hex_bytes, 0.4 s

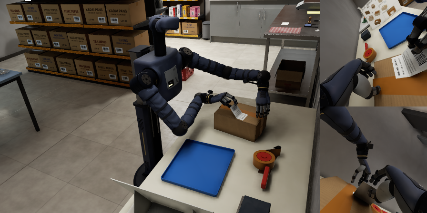R 375 836 1420, 73 50 -46, 41 -86 -29, 17, tips 15 31 124, 24 63 125, 7 63 125, -10 40 66, -21 39 59. L 509 873 1362, 0 100 -1, 28 1 96, 35, tips 14 -22 124, 21 -72 125, 4 -72 125, -13 -73 122, -27 -74 109. Base. Camera 1786, -4 49 87, 100 9 0

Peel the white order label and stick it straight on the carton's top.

63088B621800800800D3E8008008008008008008008008008008008008008008009EA88681B800800800A13800800800800800800800800800800800800800800800800800800
